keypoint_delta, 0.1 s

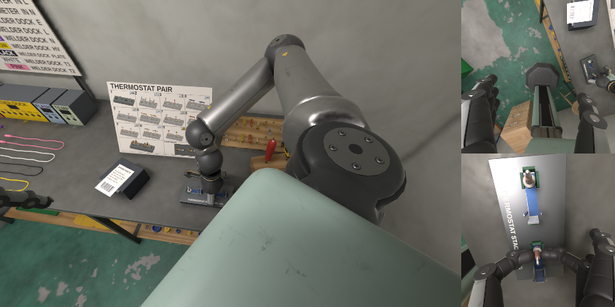R -59 643 309, 0 100 4, 15 -4 99, 7, tips 0 -14 128, 23 87 140, 0 11 130, -23 88 140. L -334 266 56, 0 100 0, 62 0 79, 126, tips 0 76 145, 23 -74 147, 0 -74 147, -23 -74 147. Base. Head -52 52. Camera 669, 0 79 61, 100 0 0

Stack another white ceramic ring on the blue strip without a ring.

R500500500501500504499500495t500501500i500501499m500498499r500500500 L500500500500500500500500500 B500500500
